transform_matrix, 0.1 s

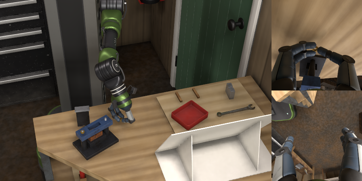R 660 -198 185, 0 0 -100, 100 0 0, 126, tips 0 -75 146, 12 74 147, -12 74 147. L 487 298 40, -1 0 -100, 64 77 -1, 2, tips 0 10 129, 12 -10 131, -12 -9 131. Base. Camera 1667 448 1285, -74 -6 -67, -8 100 0
right matrix: 0.000 1.000 -0.003 0.660 1.000 0.000 0.000 -0.198 0.000 -0.003 -1.000 0.185; gripper: 0.126; thumb: 0.000 -0.075 0.146; index: 0.012 0.074 0.147; middle: -0.012 0.074 0.147
left matrix: -0.770 0.638 -0.007 0.487 0.638 0.770 -0.004 0.298 0.003 -0.007 -1.000 0.040; gripper: 0.002; thumb: 0.000 0.010 0.129; index: 0.012 -0.010 0.131; middle: -0.012 -0.009 0.131
base: 0.000 0.000 0.000

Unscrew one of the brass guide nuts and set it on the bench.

right matrix: 0.000 1.000 -0.004 0.660 1.000 0.000 0.000 -0.198 0.000 -0.004 -1.000 0.185
left matrix: -0.752 0.659 0.000 0.485 0.659 0.752 -0.003 0.300 -0.002 -0.002 -1.000 0.008; gripper: 0.000; thumb: 0.000 0.008 0.128; index: 0.012 -0.008 0.130; middle: -0.012 -0.008 0.130
